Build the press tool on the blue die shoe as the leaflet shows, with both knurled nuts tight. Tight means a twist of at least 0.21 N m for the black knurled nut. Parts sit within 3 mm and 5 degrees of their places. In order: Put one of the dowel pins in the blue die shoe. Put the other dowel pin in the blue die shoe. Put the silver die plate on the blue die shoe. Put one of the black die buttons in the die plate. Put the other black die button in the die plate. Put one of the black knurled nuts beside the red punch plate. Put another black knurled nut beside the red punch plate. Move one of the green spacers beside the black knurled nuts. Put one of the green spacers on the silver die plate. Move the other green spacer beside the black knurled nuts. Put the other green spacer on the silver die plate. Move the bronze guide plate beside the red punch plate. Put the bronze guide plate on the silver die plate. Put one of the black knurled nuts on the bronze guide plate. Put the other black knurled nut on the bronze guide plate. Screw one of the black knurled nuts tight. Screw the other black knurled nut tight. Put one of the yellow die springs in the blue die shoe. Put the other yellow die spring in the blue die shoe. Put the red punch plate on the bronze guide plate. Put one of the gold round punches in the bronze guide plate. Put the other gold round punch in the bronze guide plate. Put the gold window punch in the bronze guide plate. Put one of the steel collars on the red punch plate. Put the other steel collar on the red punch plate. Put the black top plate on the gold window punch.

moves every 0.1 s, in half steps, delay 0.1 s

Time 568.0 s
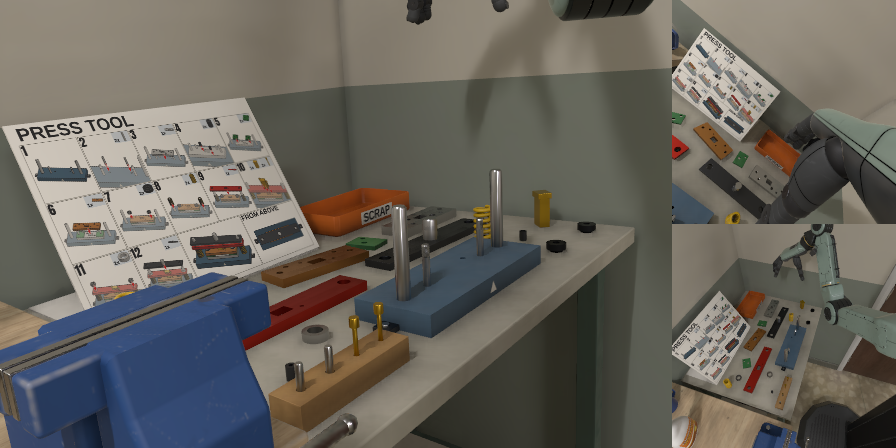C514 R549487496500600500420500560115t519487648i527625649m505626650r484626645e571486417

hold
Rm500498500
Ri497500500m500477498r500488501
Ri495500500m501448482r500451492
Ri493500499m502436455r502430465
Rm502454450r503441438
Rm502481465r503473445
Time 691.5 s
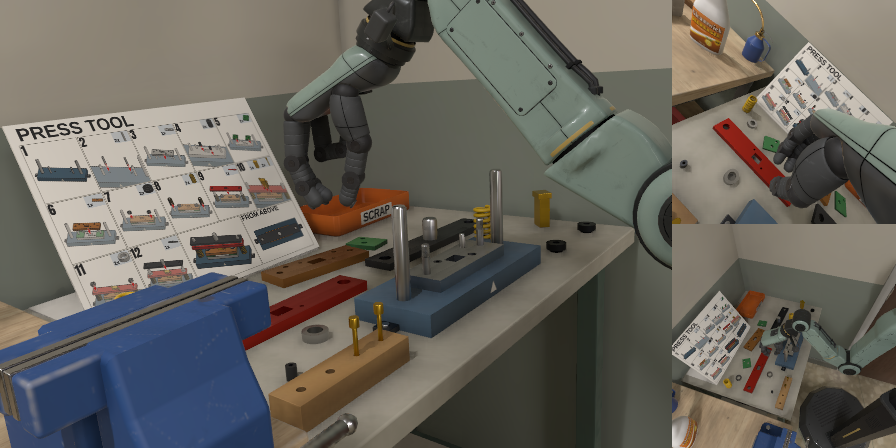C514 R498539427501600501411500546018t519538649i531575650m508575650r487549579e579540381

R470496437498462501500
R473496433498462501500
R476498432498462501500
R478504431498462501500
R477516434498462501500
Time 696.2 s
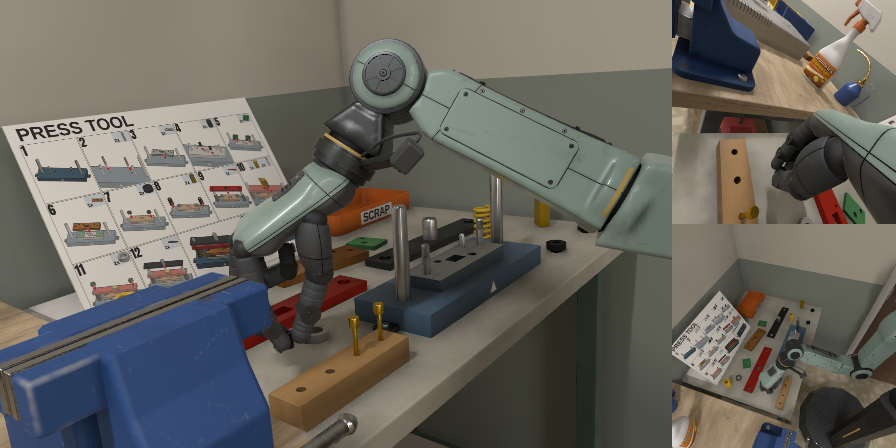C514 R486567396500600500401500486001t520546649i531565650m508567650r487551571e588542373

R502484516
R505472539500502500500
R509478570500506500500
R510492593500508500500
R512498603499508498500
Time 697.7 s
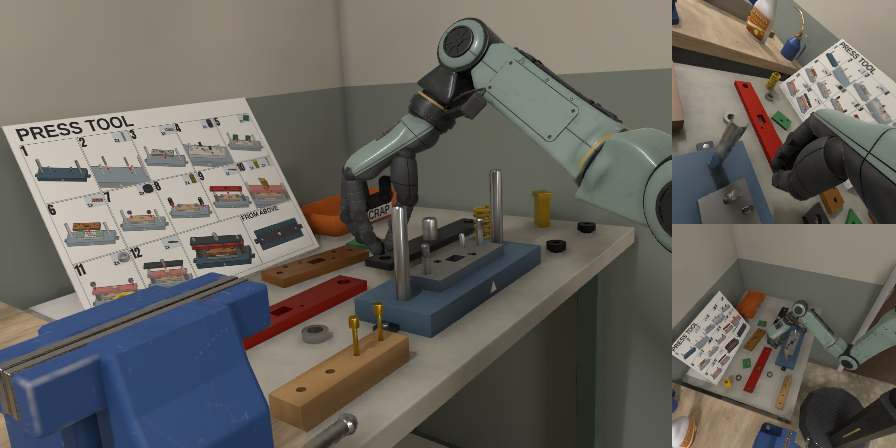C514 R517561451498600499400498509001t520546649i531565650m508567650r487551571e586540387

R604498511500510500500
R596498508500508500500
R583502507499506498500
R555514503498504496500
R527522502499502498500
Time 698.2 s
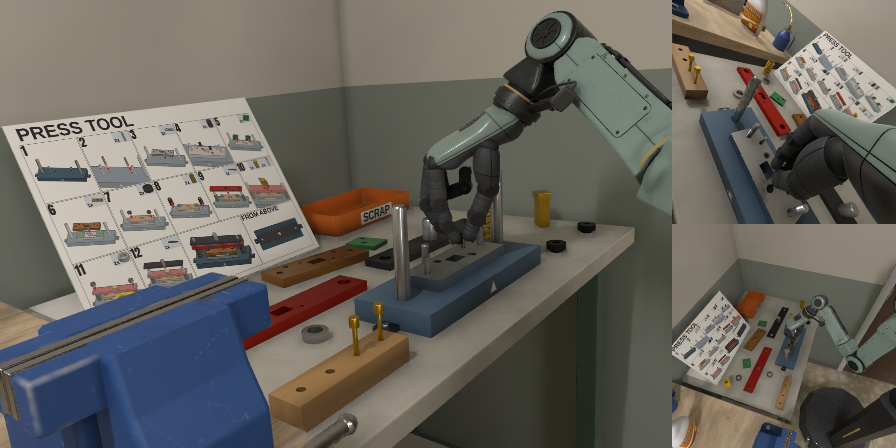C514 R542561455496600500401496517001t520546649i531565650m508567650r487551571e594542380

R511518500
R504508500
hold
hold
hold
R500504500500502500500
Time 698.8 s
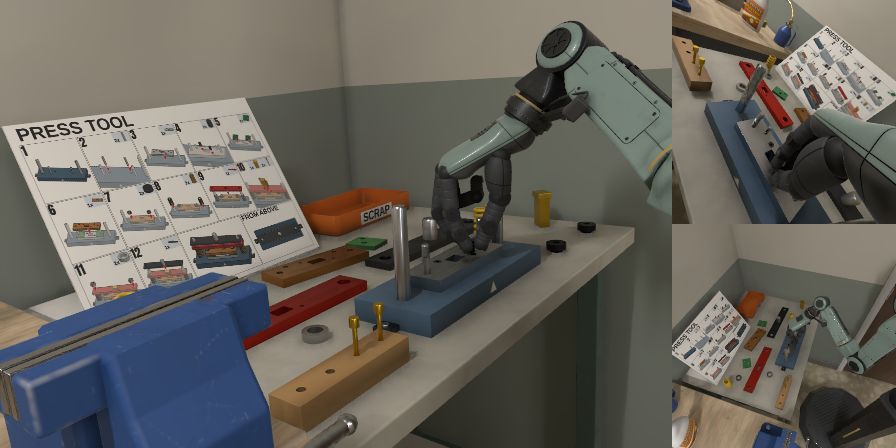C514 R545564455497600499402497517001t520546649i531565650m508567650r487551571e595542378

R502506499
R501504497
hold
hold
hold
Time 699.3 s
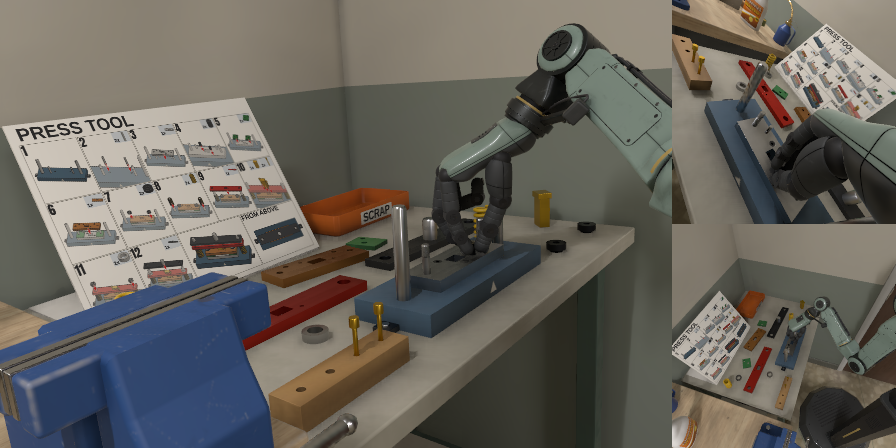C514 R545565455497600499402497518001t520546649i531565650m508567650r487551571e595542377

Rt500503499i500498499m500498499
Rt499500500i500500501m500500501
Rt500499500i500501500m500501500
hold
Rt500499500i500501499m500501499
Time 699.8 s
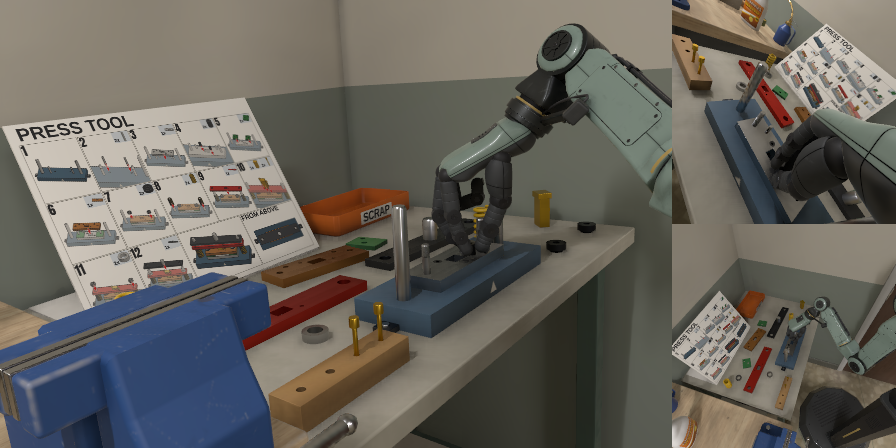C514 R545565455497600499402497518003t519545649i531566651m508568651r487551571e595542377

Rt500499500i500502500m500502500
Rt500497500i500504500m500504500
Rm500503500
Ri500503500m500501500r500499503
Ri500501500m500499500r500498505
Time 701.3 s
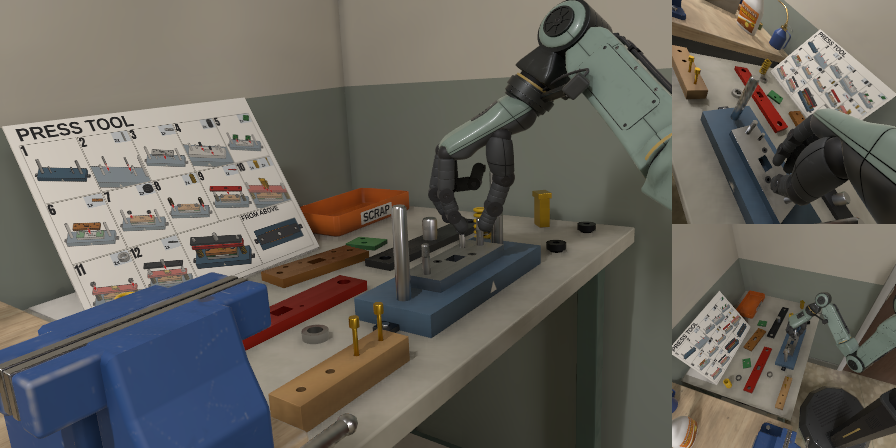C514 R545556455497600500402497520013t519540649i531572650m508573650r487549579e594542381

R534476503499532498500t500490500i500510500m500510500
R540490503497534499500
R542492502499536498500
R540492503499536498500
R538492504499536498500
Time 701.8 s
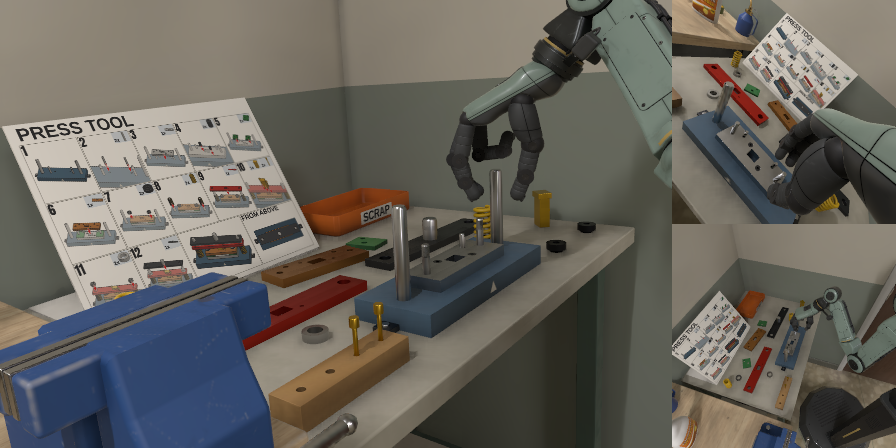C514 R555547456497600499413498549037t519528649i531584650m508585650r487549579e596542377

R537492506500536496500
R537492506500536496500
R536492509499536498500
R533492512499536498500
R530492516501536497500
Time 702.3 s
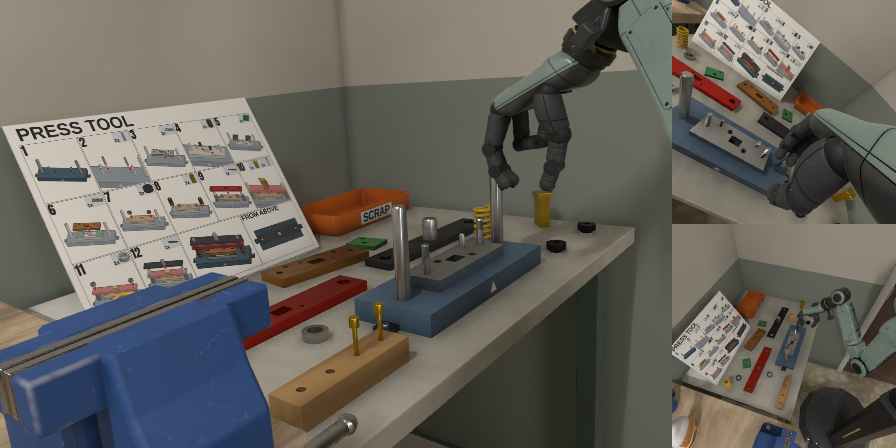C514 R565545458499600499433500574037t519528649i531584650m508585650r487549579e596542373

R529492518501534497500
R527490519501534497500
R526490522501536497500
R523492525499536498500
R520492528500536500500
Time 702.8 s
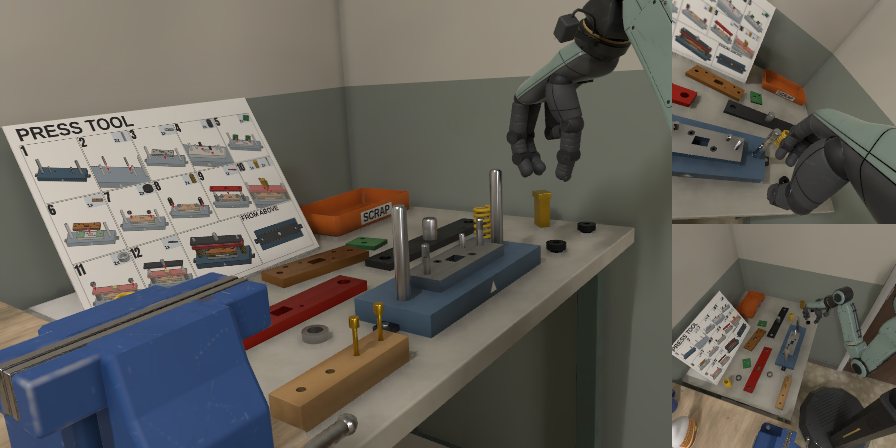C514 R573543463500600500462500592037t519528649i531584650m508585650r487549579e596542373

R517492532502536499500
R517492532501536497500
R516490534501536497500
R513490538500536500500
R513492538500534500500
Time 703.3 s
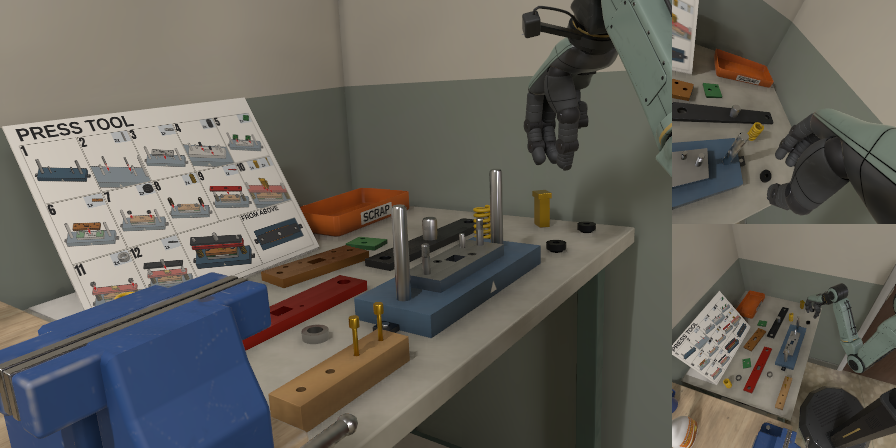C514 R578540473500600500499500600037t519528649i531584650m508585650r487549579e594542382

R513494538501534497500
R513500538502536499500
R513514536500534500500
R511550528499528498500
R508582520501520497500
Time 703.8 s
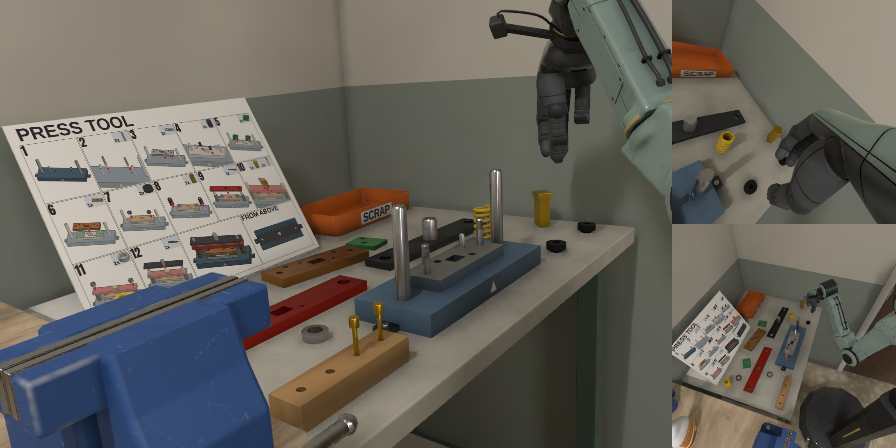C514 R582541482500600499529501596037t519528649i531584650m508585650r487549579e592540389

R504592509502510499500
R500584500
R499564498
R499544498
R500524500
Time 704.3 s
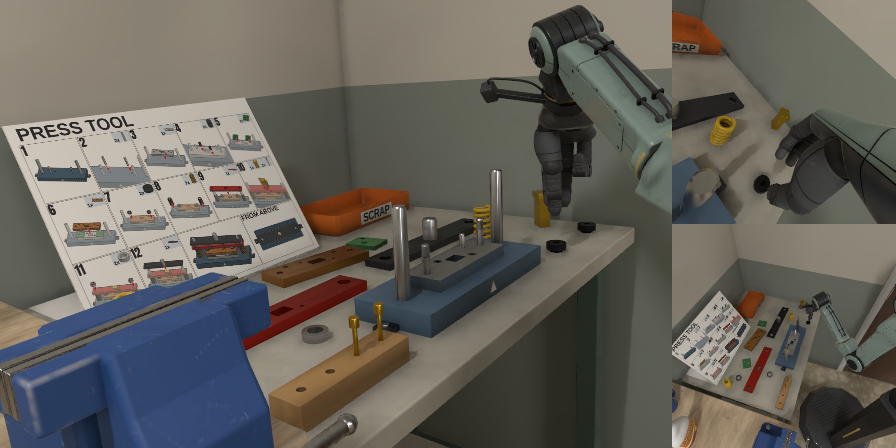C514 R583563485500600499538500592037t519528649i531584650m508585650r487549579e594542379

R500510500
hold
hold
hold
R502520499
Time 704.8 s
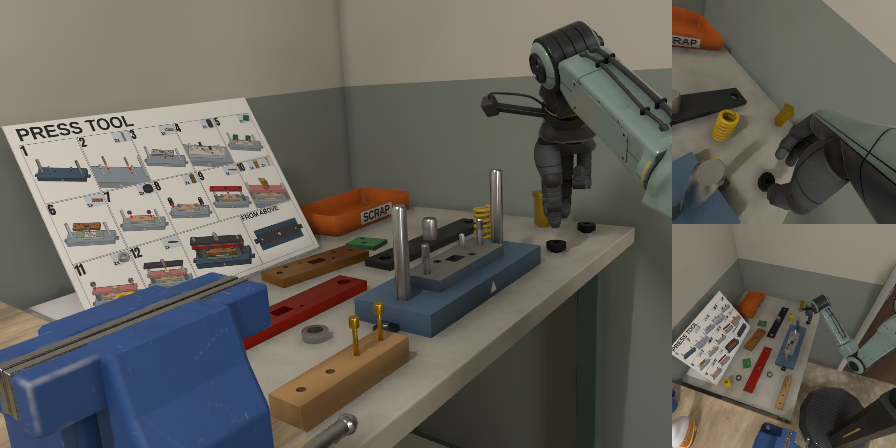C514 R583565485500600500538500593037t519528649i531584650m508585650r487549579e594542379

R502540499500498500500
R500544500
R500536500
R500528500
R499520498
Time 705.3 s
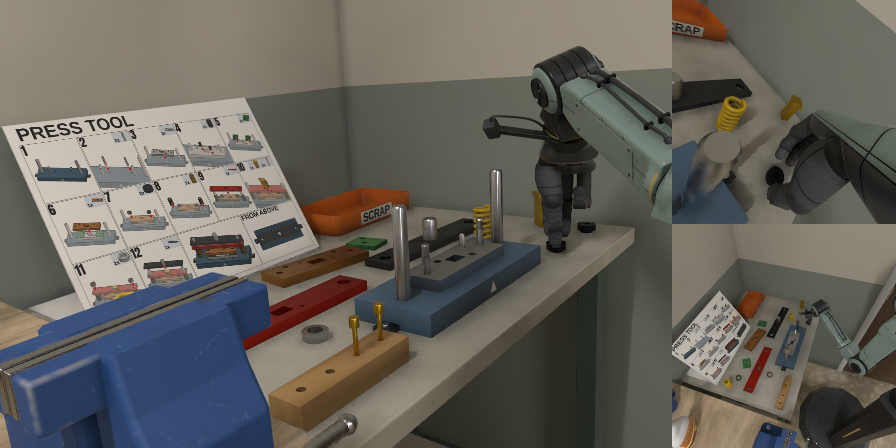C514 R583574485500600500537500593037t519528649i531584650m508585650r487549579e595542375

R500510500
hold
R500500500
Rt500504500i500497500m500498500
Rt500507500i500494500m500495500
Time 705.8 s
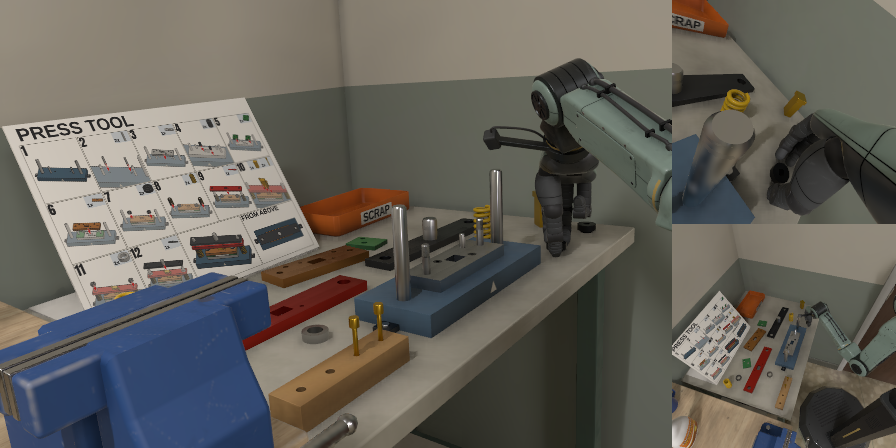C514 R583576485500600500537500593037t519528649i531584650m508585650r487549579e595542374

Rm500495500
Rt500506500i500494500m500495500
Rt500505500i500494500m500495500
Rt500505500i500494500m500495500
Rt500502499i499498499m500499499
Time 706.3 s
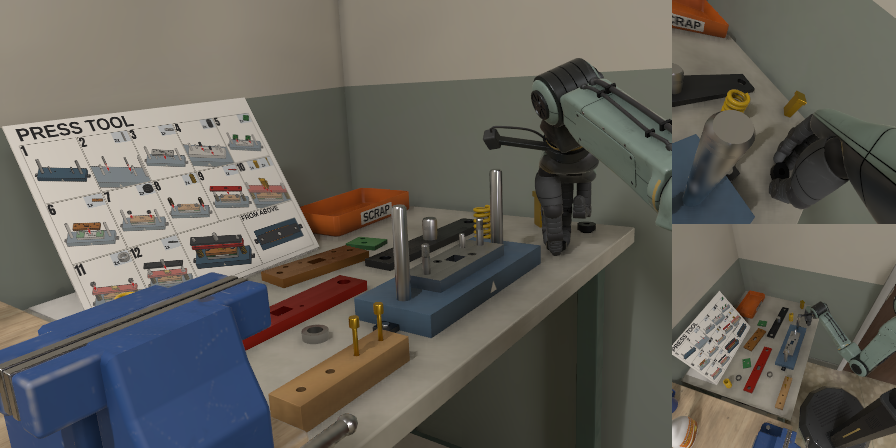C514 R583576485500600500537500593023t519535649i531576651m508578650r487549579e595542374

Rt501507498i499497499m500498499r500500499
Rt501511497i499496498m500496498r500500496
Rt501513496i499494498m500495498
Rr500500496
R500496500i499493498m499494498r500500497
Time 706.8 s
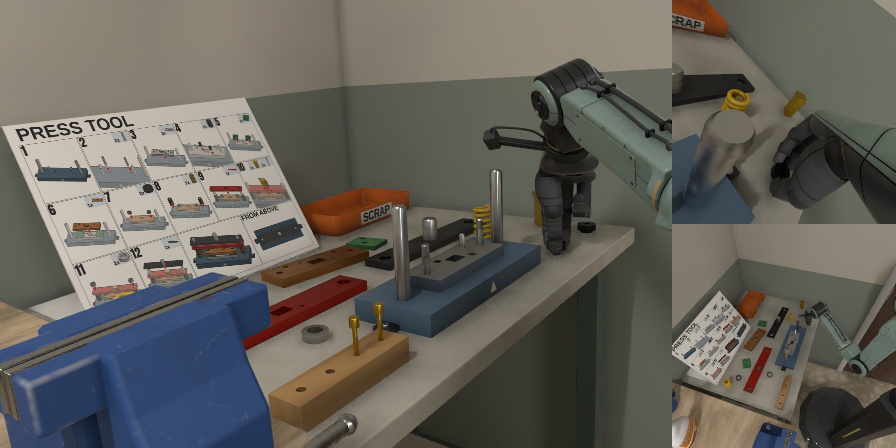C514 R583576485500600500537500593020t519537649i531576650m508577650r487549576e595542374

R500476500r500500497
R500450500r500501497
R498426501
R493416505r500501497
R473426524500504500500
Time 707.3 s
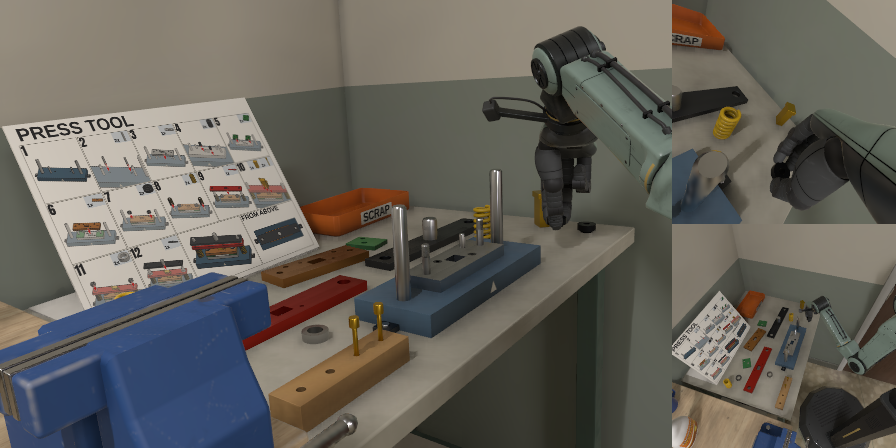C514 R583564485500600500537500593020t519537648i531575650m508577650r487550571e595542377

R449446545500508500500r500501497
R432474560498510501500
R423496566498512501500
R421506567500512500500
R421506565500512500500
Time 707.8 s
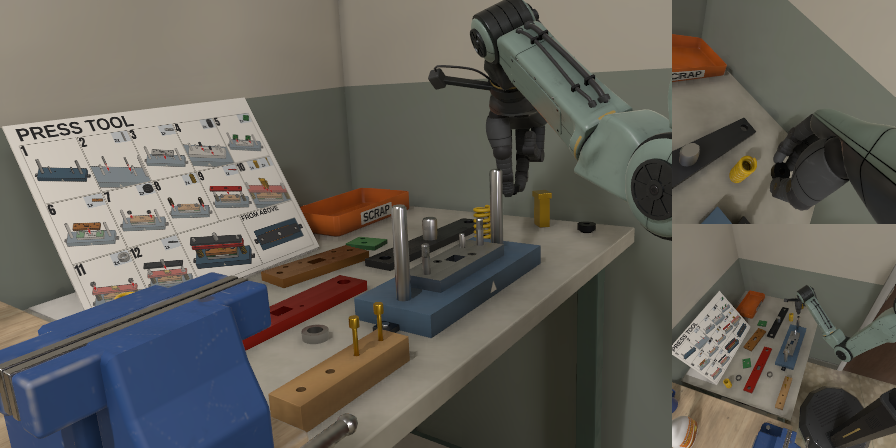C514 R566555499500600500545500589020t519537648i531575650m507577650r487551568e586538397

R420504563500512500500
R417506560502512499500
R409508548503512501500
R405508532503514501500
R403508507503516501500
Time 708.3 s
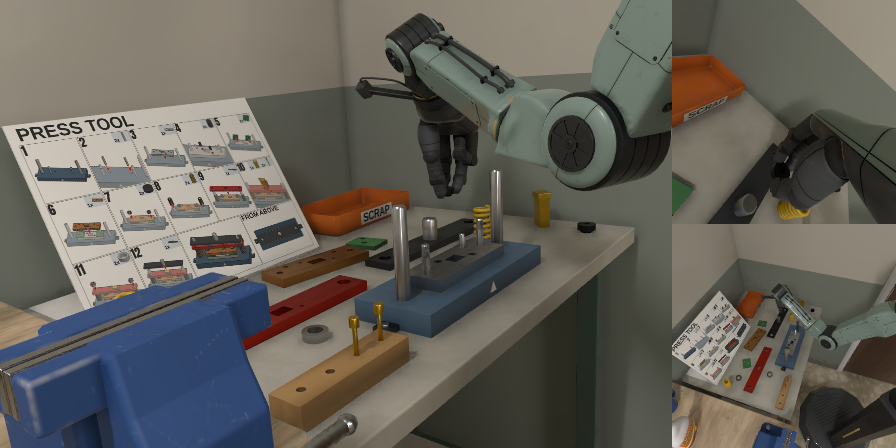C514 R540558514501600500557500582020t519537648i531575650m507577650r487551568e568526417

R403508484501518502500
R410508459501516502500
R419506440500514500500
R432508424500514500500
R439506419501512502500
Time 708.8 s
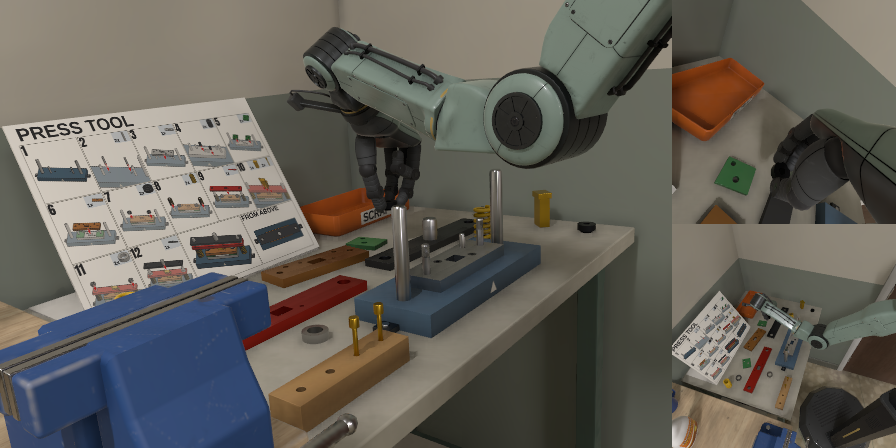C514 R518560504501600500568499573020t519537648i531575650m507577650r487551568e557522416

R444508415500510500500
R445506414498512501500
R445508412498512501500
R446510416498510501500
R458528429497508499500
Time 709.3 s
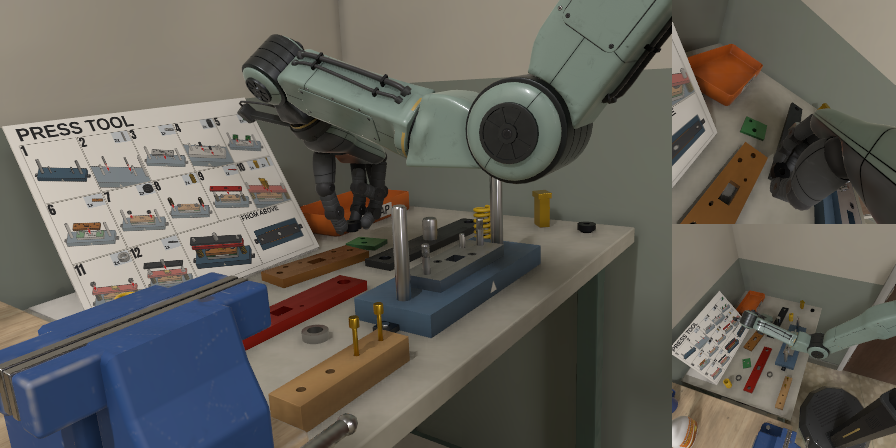C514 R503562480500600501576499565020t519537648i531575650m507577650r487551568e550523406

R470546448497506499500
R485554474498504501500
R495550493
R500536500
R500522500
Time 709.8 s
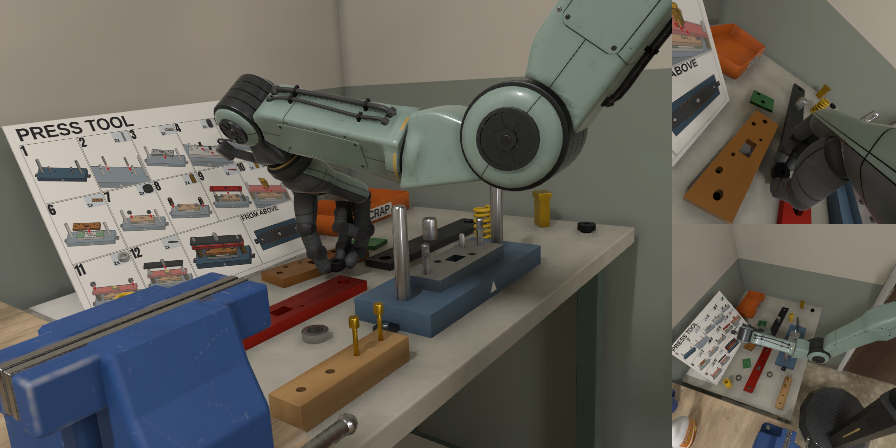C514 R497574471501600500579499562020t519537648i531575650m507577650r487551568e547524401

R500510500
R500504500
hold
hold
hold
R500500500t501505499i499496499m500497499
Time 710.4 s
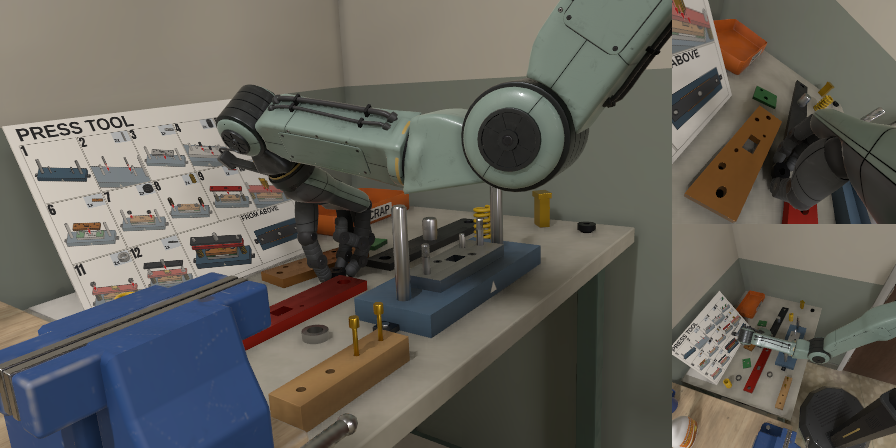C514 R497576471500600500579500562020t519537648i531575650m507577650r487551568e547524401

Rt499500500i500499500m500499500
Rt500499500i500501500m500501500
Ri500501500
Rt501500500i500502500m500502500
Rt500499500
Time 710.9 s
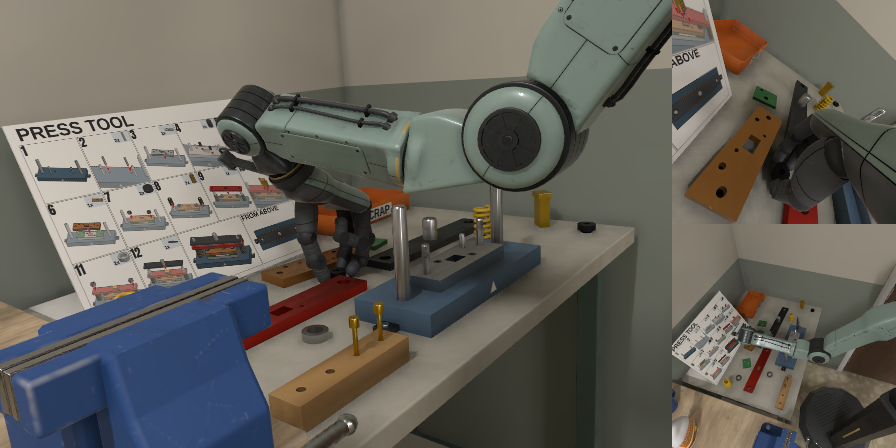C514 R497576471500600500579500562024t519535649i531577650m507578650r487551568e547524401

Rt500495500i500506500m500505500r500500501
Rt500493500i500507500m500507500r500498506
Rm500505500r500497508
Rr500498508
Ri499501500m501500500r500500506
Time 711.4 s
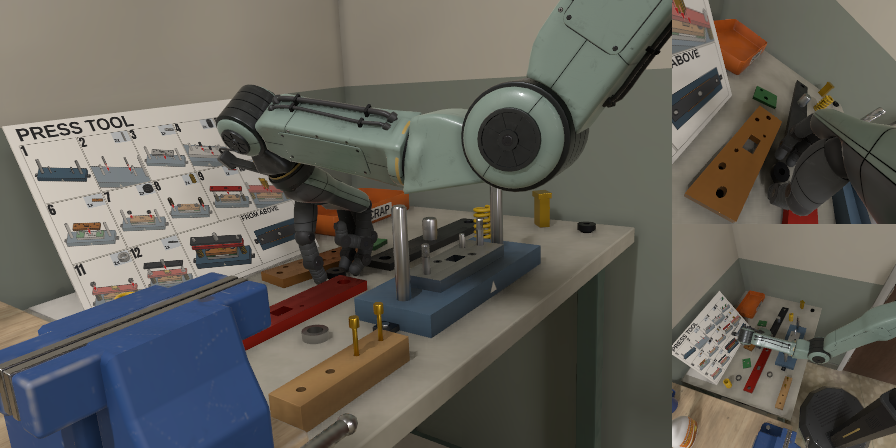C514 R497576471500600500579500562037t519528649i531584650m508585650r487548575e547524401

hold
R502486499r500500502
R502462499t501500500
R509448511
R525450529
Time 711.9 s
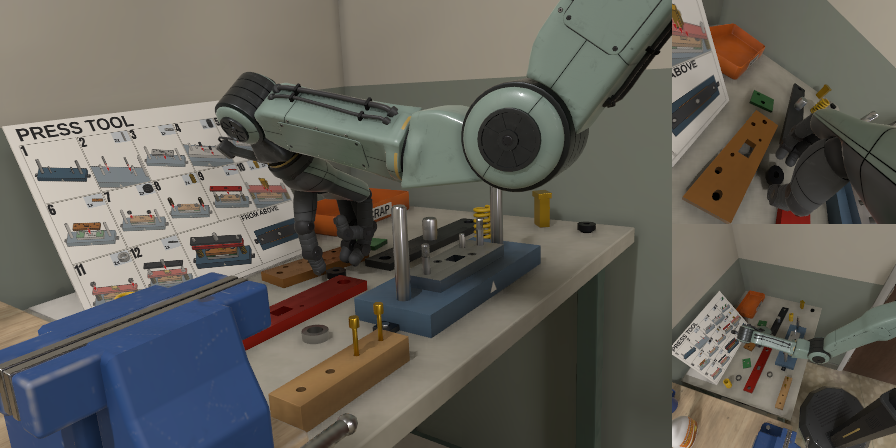C514 R497571471500600500578500562038t519528649i530585650m508585650r487548579e547524401

R545464551
R564480571
R572490581
R573492583
R574490580
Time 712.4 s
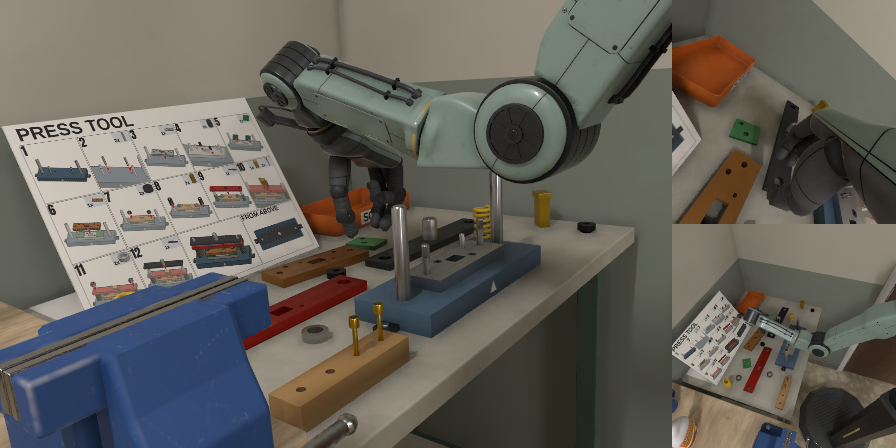C514 R512564488500600500578500562038t520528649i530585650m508585650r487548579e552524408

R578490578
R582492574
R587492566
R592490555
R598490544
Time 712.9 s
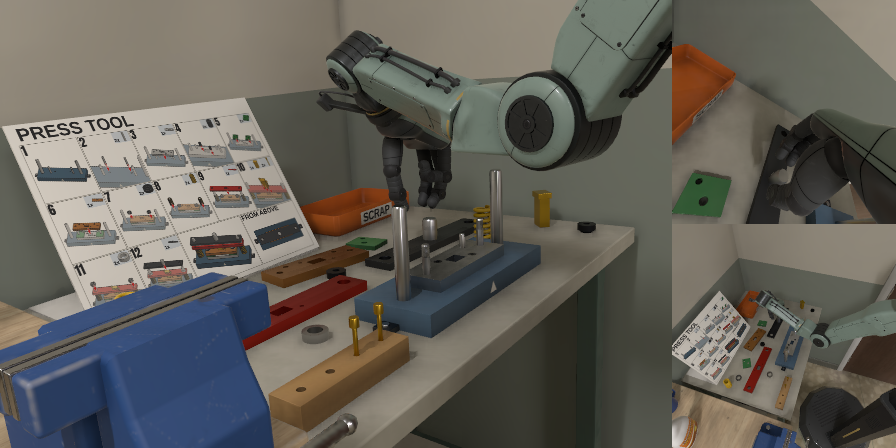C514 R534561509500600500578500562038t520528649i530585650m509585650r487548579e561523417

R604490531
R607490519
R609490507
R608490495
R609490486
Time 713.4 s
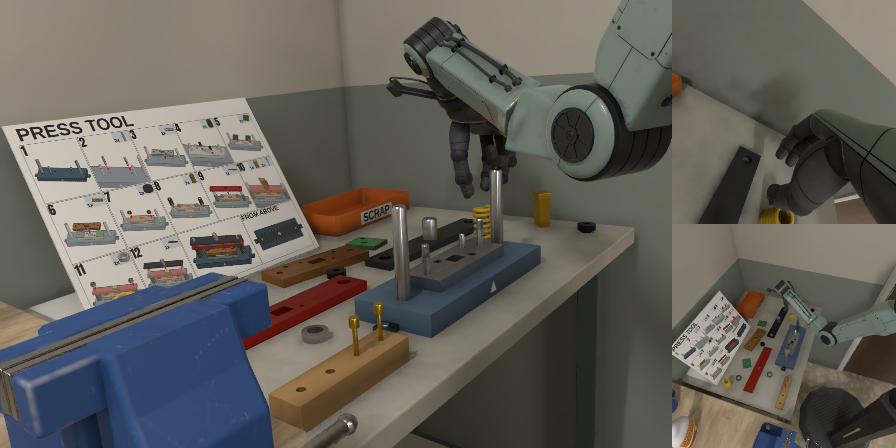C514 R563558515500600500578500562038t520528649i530585650m509585650r487548579e574527418

R607492482
R606492480
R606492478
R598504479
R584522483
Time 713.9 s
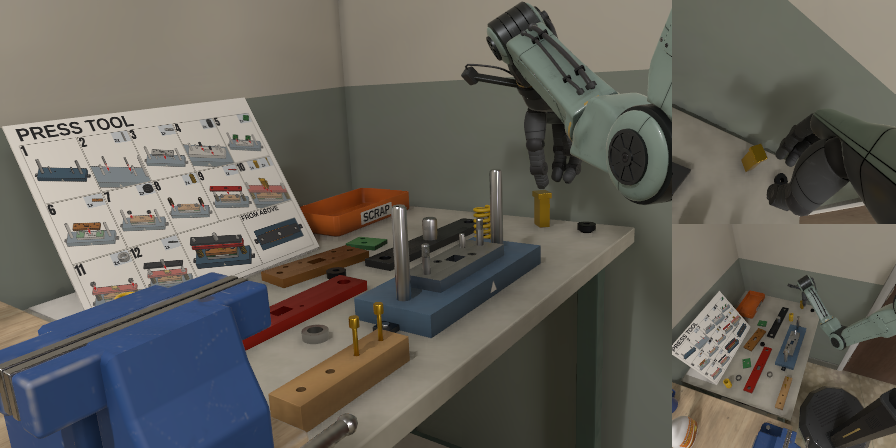C514 R593556510500600500578500562038t520528649i530585650m509585650r487548579e587533411

R558536489
R527540493
R507532497
R500518500
hold
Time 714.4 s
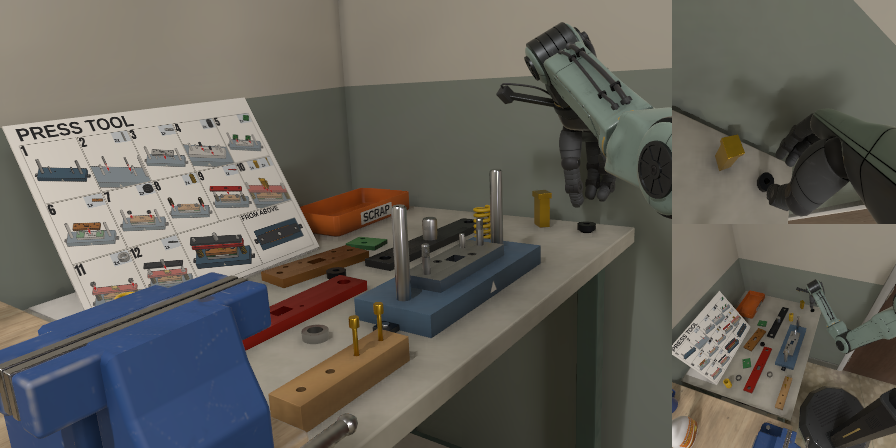C514 R604565508500600500578500562038t520528649i530585650m509585650r487548579e592536405

R500500500
R500500500
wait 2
R500520500
R500540500
R501544497
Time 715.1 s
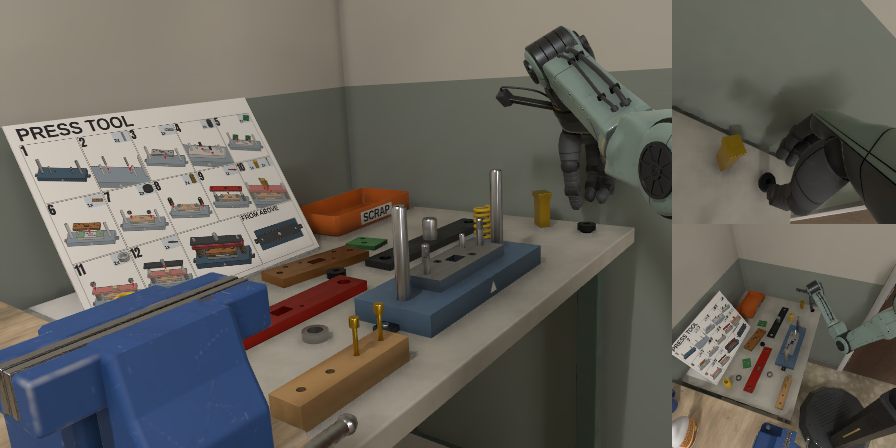C514 R603567508500600500578500562038t520528649i530585650m509585650r487548579e592536404

R499536498499502498500
R500528500
R500520500500500500500
R502510499
hold
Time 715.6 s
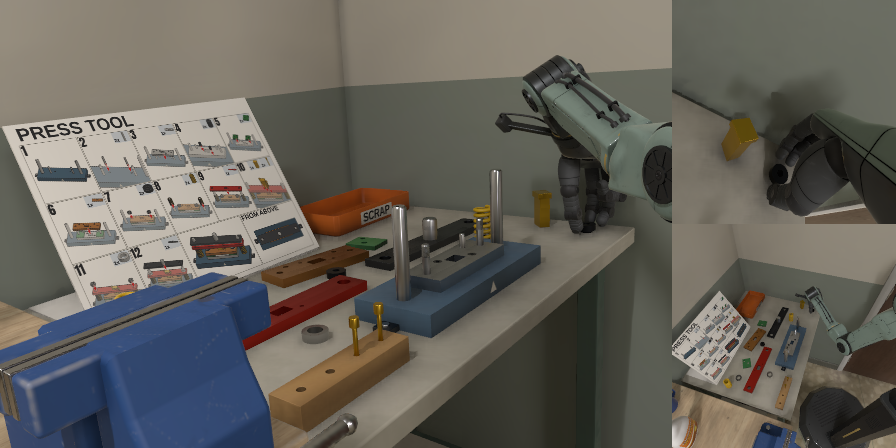C514 R603576508501600500579500562038t520528649i530585650m509585650r487548579e592537402

R500500500
Rt500501500i500497500m500498500
Rt500505500i500494500m500495500
hold
Rt500504500i500494500m500495500
